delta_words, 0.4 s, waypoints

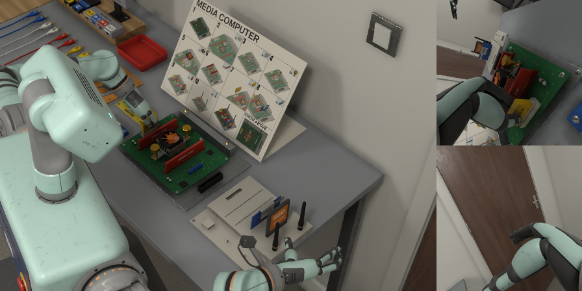R 194 1049 740, 34 35 87, 94 -11 -33, 81, tips 13 -10 103, 18 89 104, 3 90 105. L -180 1251 1295, 26 93 25, -70 0 71, 8, tips 12 -28 104, 19 -48 106, 4 -49 105. Base. Camera 1306, 1 72 69, 100 -1 0

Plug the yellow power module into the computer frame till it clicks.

R left 1 tipaway 0 L left 1 down 2 tipaway 0 open 10t499506499i498493499m500494499 B500500500
